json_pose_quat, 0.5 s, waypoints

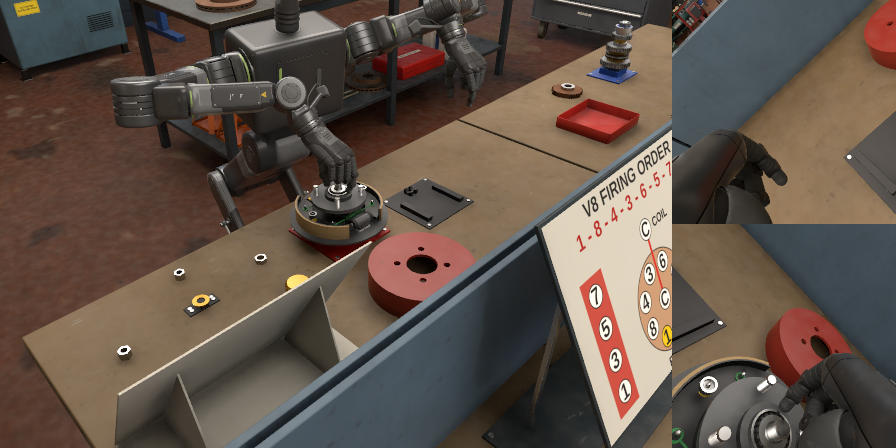R 457 -130 951, 1 1 -100, 91 40 1, 26, tips 15 18 125, 15 75 126, 7 43 72, -10 40 63, -22 40 55. L 421 260 1043, 0 0 -100, -100 -2 0, 31, tips 15 -15 125, 15 -78 125, 6 -43 74, -10 -40 66, -22 -39 60. Base. Camera 1394 -738 1639, -69 44 -58, 55 83 -3
{"right": {"position": [0.457, -0.130, 0.951], "rotation": [0.001, 0.546, 0.838, 0.008], "gripper": 0.026, "thumb": [0.015, 0.018, 0.125], "index": [0.015, 0.075, 0.126], "middle": [0.007, 0.043, 0.072], "ring": [-0.010, 0.040, 0.063], "little": [-0.022, 0.040, 0.055]}, "left": {"position": [0.421, 0.260, 1.043], "rotation": [0.001, 0.714, -0.700, -0.001], "gripper": 0.031, "thumb": [0.015, -0.015, 0.125], "index": [0.015, -0.078, 0.125], "middle": [0.006, -0.043, 0.074], "ring": [-0.010, -0.040, 0.066], "little": [-0.022, -0.039, 0.060]}, "base": [0.000, 0.000, 0.000]}

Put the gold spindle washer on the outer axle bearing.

{"right": {"position": [0.457, -0.129, 0.969], "thumb": [0.015, 0.019, 0.125], "middle": [0.007, 0.043, 0.073], "ring": [-0.010, 0.041, 0.066], "little": [-0.021, 0.039, 0.060]}, "left": {"gripper": 0.030, "thumb": [0.015, -0.015, 0.124], "ring": [-0.010, -0.041, 0.066], "little": [-0.021, -0.039, 0.060]}}
